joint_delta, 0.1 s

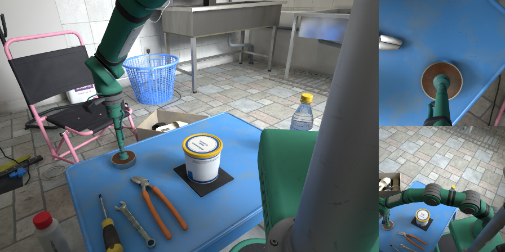R joints -61 58 24 51 -14 55 47, 385 597 418, 0 1 -100, 0 100 1, 0. Torso joints 306. Camera -199 245 889, 86 18 -49, 18 -98 -4

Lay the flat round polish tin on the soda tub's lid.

R500496500502499502500500
